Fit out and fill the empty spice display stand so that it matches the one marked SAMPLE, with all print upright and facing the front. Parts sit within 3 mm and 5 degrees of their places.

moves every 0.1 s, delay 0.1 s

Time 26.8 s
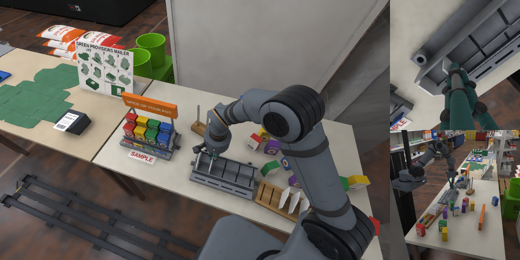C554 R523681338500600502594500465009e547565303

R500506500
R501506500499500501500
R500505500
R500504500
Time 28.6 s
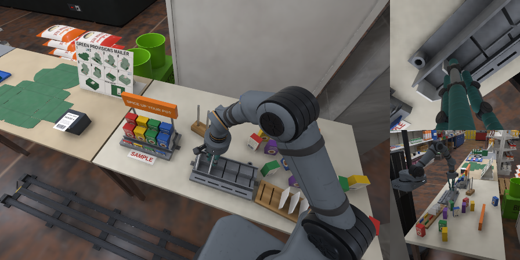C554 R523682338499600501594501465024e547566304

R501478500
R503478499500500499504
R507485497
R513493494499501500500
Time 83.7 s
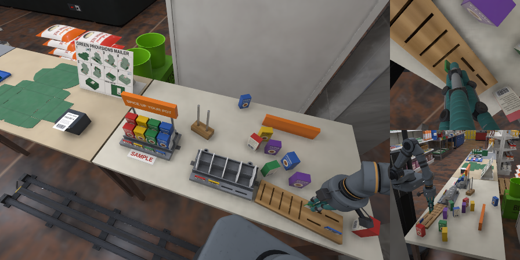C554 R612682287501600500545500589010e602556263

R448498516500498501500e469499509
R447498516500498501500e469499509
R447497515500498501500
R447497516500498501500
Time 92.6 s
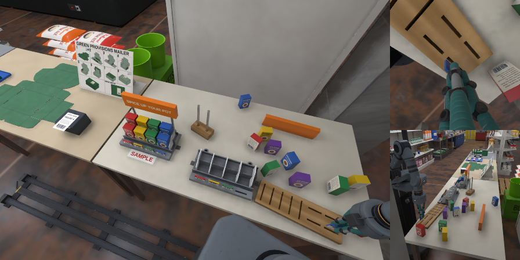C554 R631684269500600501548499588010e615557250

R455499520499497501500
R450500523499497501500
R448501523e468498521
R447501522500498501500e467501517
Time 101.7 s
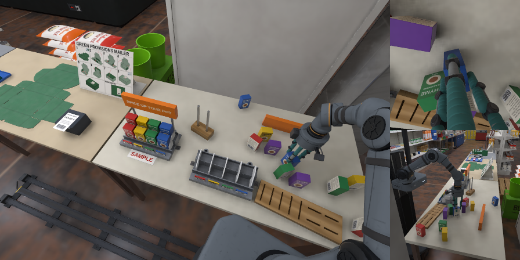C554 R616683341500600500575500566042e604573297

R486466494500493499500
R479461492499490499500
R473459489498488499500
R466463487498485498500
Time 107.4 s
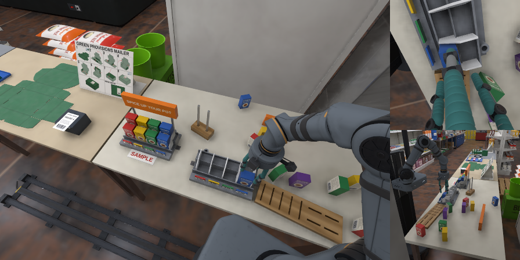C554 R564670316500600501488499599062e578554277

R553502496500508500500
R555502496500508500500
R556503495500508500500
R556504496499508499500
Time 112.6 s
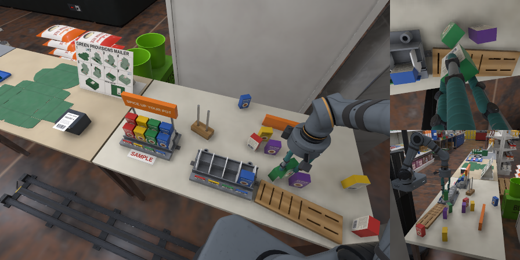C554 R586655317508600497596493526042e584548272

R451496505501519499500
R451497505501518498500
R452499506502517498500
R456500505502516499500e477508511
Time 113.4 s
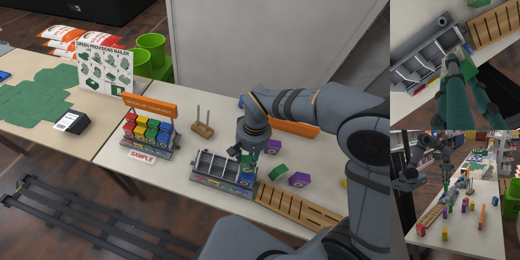C554 R547654322512599496596487476042e563552283

R476513503501509500500
R487514501
R496512500501501501500
R500507500
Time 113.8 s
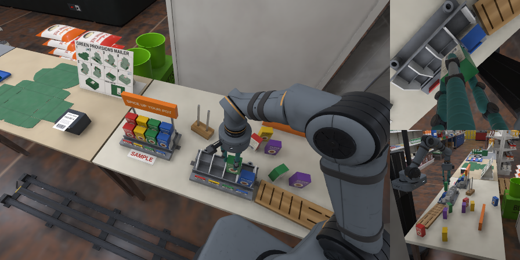C554 R539659323513599495593486466042e558556286

hold
hold
hold
R500503500500501499500
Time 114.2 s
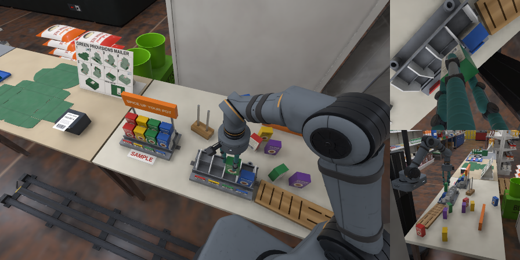C554 R539660323512599495593487466042e558556286

R500507500
R500509501
R500509500
R498506500
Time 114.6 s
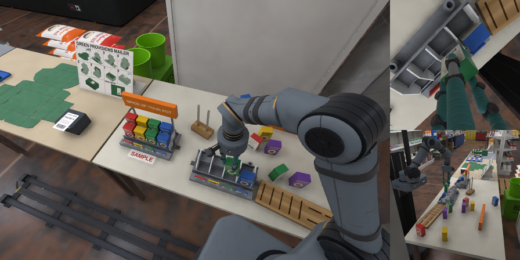C554 R539664323513599495592486465042e557557288

R497504501
R499504501500500501500
R502508500501500503500
R506514498502500507500
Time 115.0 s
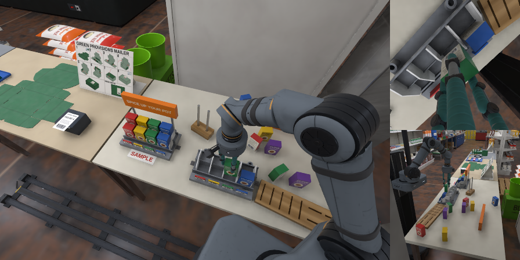C554 R538666323512599496593488465042e557558288

R507520496503500510500
R506523498503500509500
R504523500
R501519501500500502500
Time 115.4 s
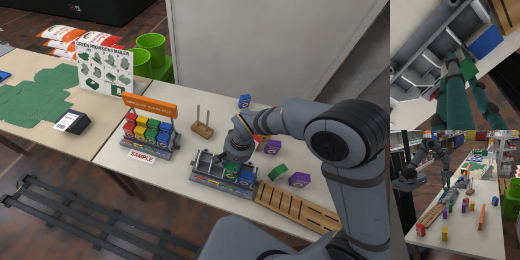C554 R541676323501600500593499464042e561561288

R500514500
R500508499
R500505499
R500502500
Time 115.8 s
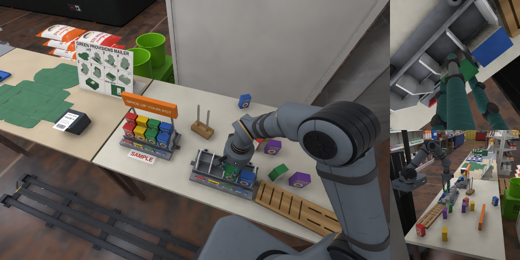C554 R541680323500600499593500464042e560563289

hold
hold
R500501500500500499515
R500501500500500499512
R500501500500500500500
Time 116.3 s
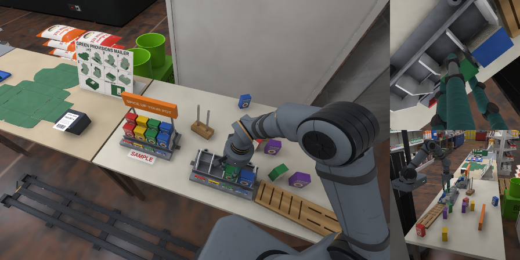C554 R541680323501600499593499464046e560563289

hold
hold
hold
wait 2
R500492500
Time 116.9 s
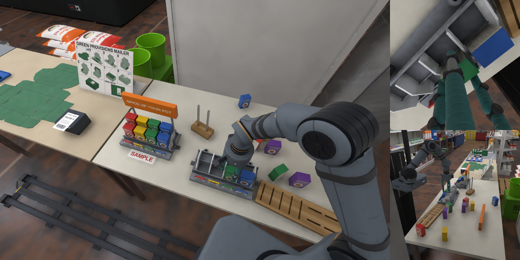C554 R541680323500600500593499464054e560563289

R501483500500500500508
R505478500500501500500
R512478499500502500500
R526484499500504500500
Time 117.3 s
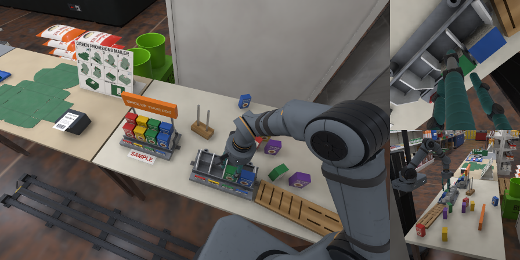C554 R542673323500600500593500463062e564558285

R538493498500506500500
R546499497500507500500
R549500497500508499500
R546500498500507499500e524501490
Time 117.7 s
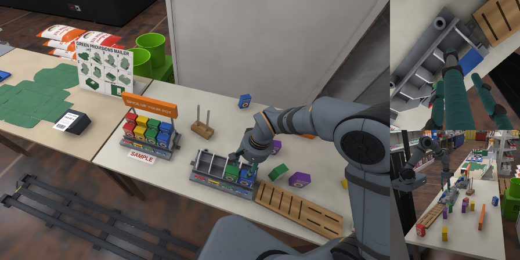C554 R559670321500600500589500455062e575555281

R541500498500506500500e522502493
R542501497500507500500
R546502497500508499500
R551503497500508499500
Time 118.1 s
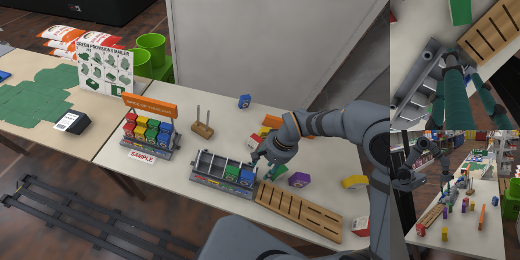C554 R578671320500600500584500446062e585556278

R553503497500508500500
R554503497500509500500
R555503497500509499500
R554503497500508499500
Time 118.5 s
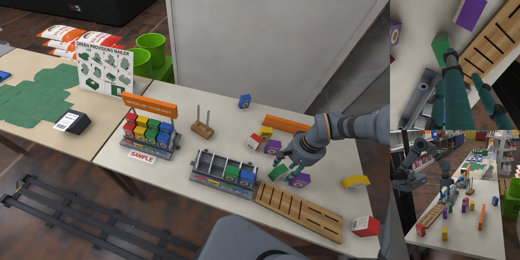C554 R600672318499600500577500436062e597557277

R554503496500509499500
R554503496500509499500
R554503497500509499500
R554503497500508499500
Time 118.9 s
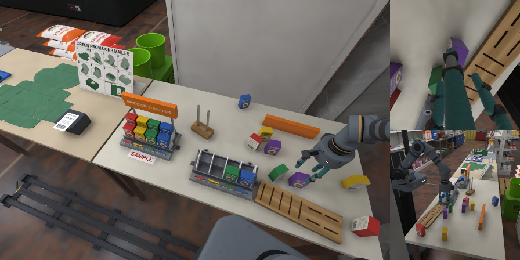C554 R623673316499600500568500426062e609560276

R554503497500508499500e527514495
R555503497501509499500e528515495
R554503496501509499500
R554503497500509499500
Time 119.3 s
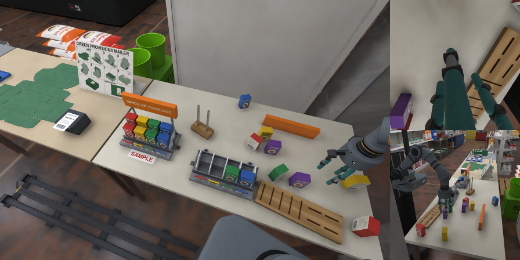C554 R647674314499600500558501418062e622567275

R553503498500509499500
R551503497500508499500
R549503497500507499500
R540503498501506499500
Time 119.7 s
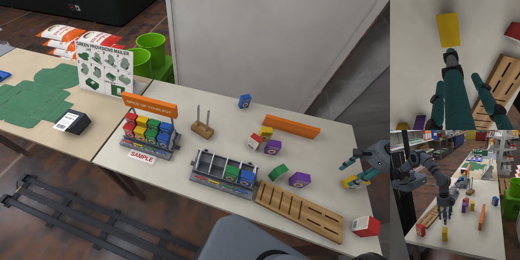C554 R669675312499600500547500412062e634575276

R532503499501505499500
R522503499500504499500
R514503499
R507502500
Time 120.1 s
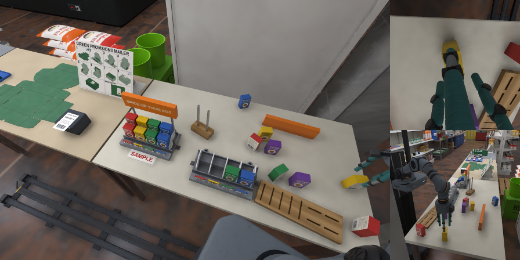C554 R681677311499600500541501409062e640581277

hold
hold
hold
R500509501500501500500
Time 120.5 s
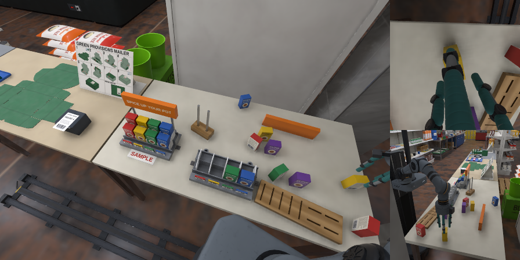C554 R682677311500600500541500409062e640581277

R501518502
R501521502
R500518501500500499476
R500511500
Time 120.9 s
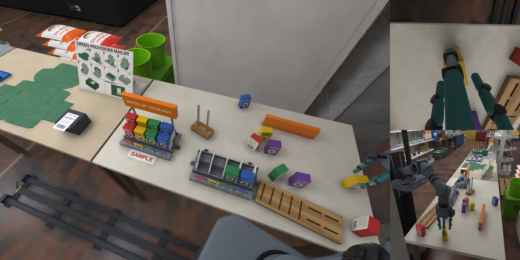C554 R683684312500600500540500408062e641585279

R500504500501500500500
hold
hold
hold
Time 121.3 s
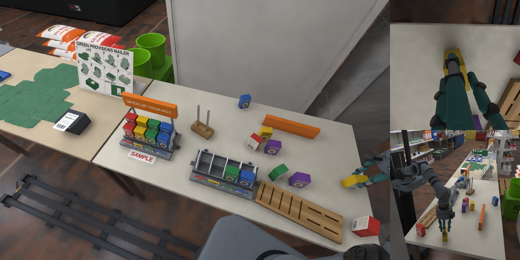C554 R683686312500600501540501408043e642586279

hold
hold
R498492500500499500500
R494484500500497500500
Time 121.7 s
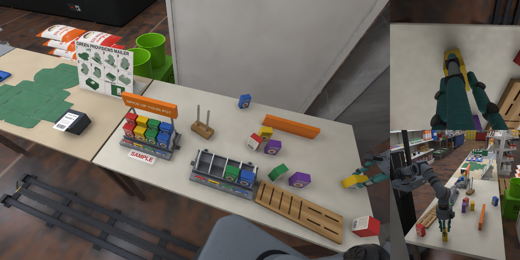C554 R682685312500600501541501409042e641585278

R482478501499491499500
R469476502499484499500
R458475504499478499500e473472494
R452476504499475500500
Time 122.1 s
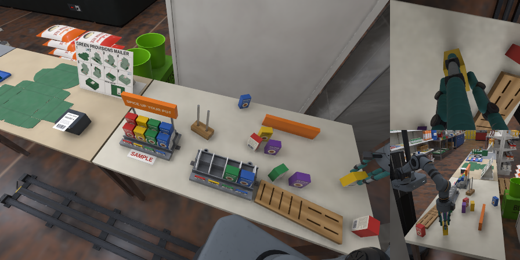C554 R671675313502600500559499419042e633574276

R449476504498474501500
R448476505498474501500
R447476506498473500500
R447477505498473500500
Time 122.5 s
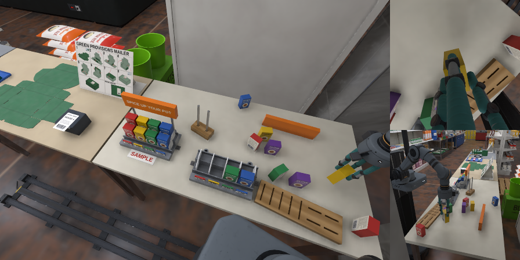C554 R649665315504600500586497448042e618562273

R446481505498472500500
R445486505497472500500
R444491505497471500500
R443494506497471500500
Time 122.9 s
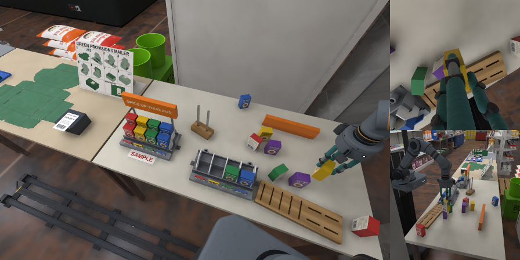C554 R626658318505600499599494488042e605554272

R443495506497471500500
R443495506497471500500
R443495505497470501500
R443496505497470501500e475498506
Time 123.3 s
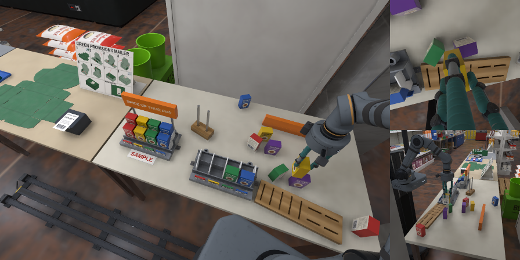C554 R602656320507600498595494532042e593551273

R443496505497471500500e475502505
R443495505497471500500e473501508
R443495505497471500500
R443496506497471500500
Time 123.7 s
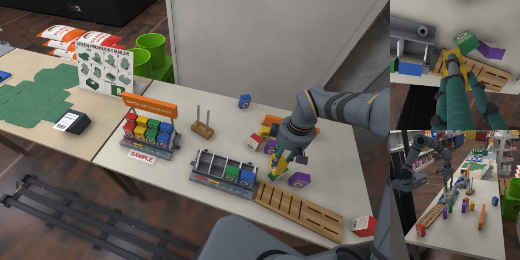C554 R577654323509600497572496569042e581550277

R444497506496471500500
R444498505496472500500
R445499505496472500500
R448500505497473501500
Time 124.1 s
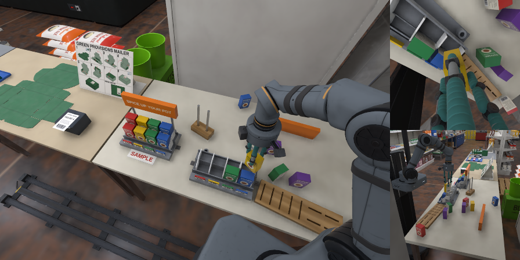C554 R553653326511599495536500593042e568552284

R454500504497476501500
R460500503497479500500
R462501503498481500500
R462504503498481501500
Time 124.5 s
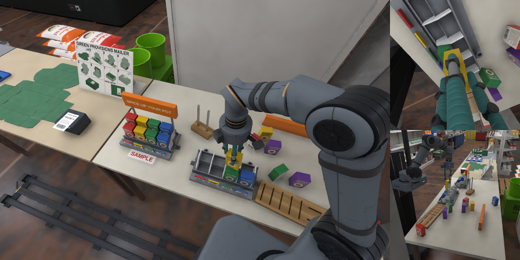C554 R535653328513599495504505600042e556554289

R467508503498483501500
R476513502498487500500
R487514501499493500500
R495512501
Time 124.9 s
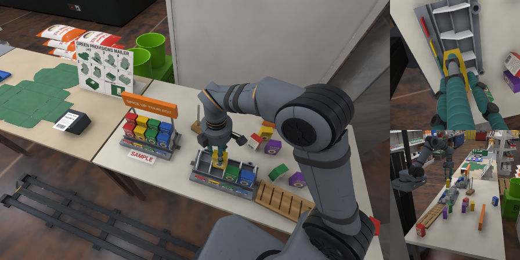C554 R524658329514599494484508598042e548558294

R499507500
hold
hold
hold
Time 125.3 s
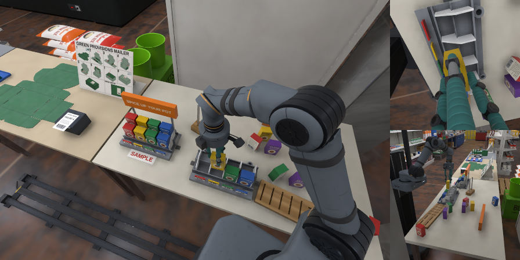C554 R524660329513599495484507598042e548559294

R499504500
R499508499
R499510499
R500509500
R499506501
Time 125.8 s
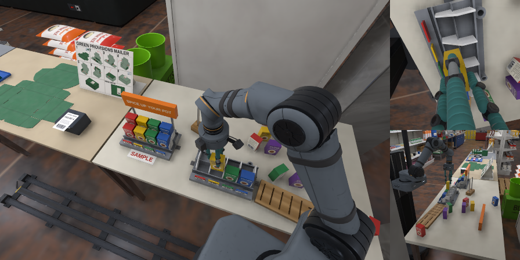C554 R523663329513599495484507598042e546560295

R497504501500500501500
R498505500501500502500
R502507499502500504500
R506513498503500507500
